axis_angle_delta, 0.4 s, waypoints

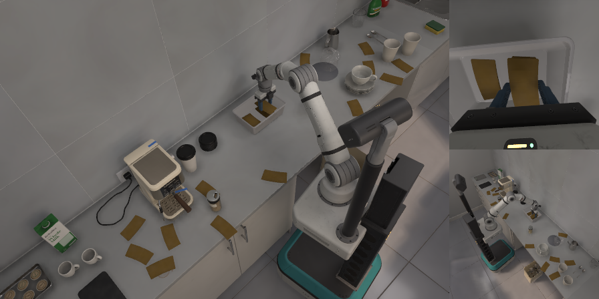R 629 -243 57, -1 1 -100, -15 -99 -1, 58. Base. Camera -223 855 1534, 45 -40 -80, -76 -65 -11

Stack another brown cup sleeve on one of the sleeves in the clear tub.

position: 0.0 0.0 -3.8; rotation: -0.66 -0.75 -0.03 0.2; gripper: 4.8
